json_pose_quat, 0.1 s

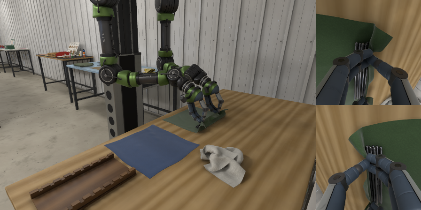R 541 -56 904, 42 0 -91, -91 0 -42, 0, tips 0 -6 146, 12 5 147, -12 4 148. L 541 93 904, 42 0 -91, 91 0 42, 0, tips 0 5 146, 12 -1 147, -12 -4 148. Base. Camera 980 -808 1279, -65 68 -34, 73 69 -1
{"right": {"position": [0.541, -0.056, 0.904], "rotation": [0.153, -0.691, 0.690, -0.152], "gripper": 0.000, "thumb": [0.000, -0.006, 0.146], "index": [0.012, 0.005, 0.147], "middle": [-0.012, 0.004, 0.148]}, "left": {"position": [0.541, 0.093, 0.904], "rotation": [0.152, 0.689, 0.692, 0.151], "gripper": 0.000, "thumb": [0.000, 0.005, 0.146], "index": [0.012, -0.001, 0.147], "middle": [-0.012, -0.004, 0.148]}, "base": [0.000, 0.000, 0.000]}

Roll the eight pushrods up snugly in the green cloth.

{"right": {"position": [0.533, -0.056, 0.902], "gripper": 0.001, "thumb": [0.000, 0.006, 0.140], "index": [0.012, -0.006, 0.142], "middle": [-0.012, -0.006, 0.143]}, "left": {"position": [0.533, 0.093, 0.903], "thumb": [0.000, -0.007, 0.140], "index": [0.012, 0.008, 0.142], "middle": [-0.012, 0.007, 0.143]}}
